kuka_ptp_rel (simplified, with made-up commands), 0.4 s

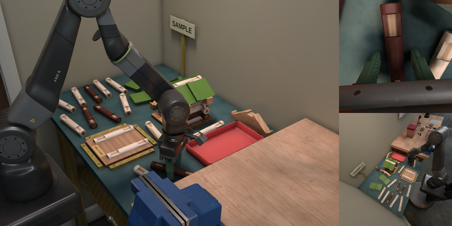R joints 22 41 100 0 40 38, 436 -224 17, 0 1 -100, -88 -48 0, 48. Torso joints 447. Base. Camera -93 -884 743, 52 67 -52, 79 -62 -1

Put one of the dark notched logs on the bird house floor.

PTP_REL {A1 -0.23, A2 -0.11, A3 0.34, A4 -0.63, A5 -0.33, A6 0.68}
GRIP(8.3)
